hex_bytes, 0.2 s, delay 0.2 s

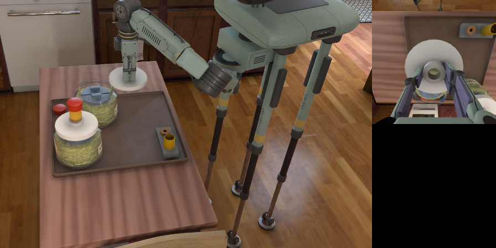R -136 851 1302, 0 100 1, 25 0 -97, 46. Base. Camera 1060, 6 64 77, 100 -9 0

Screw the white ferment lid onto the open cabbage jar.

5E17BF86B800800800B06800800800
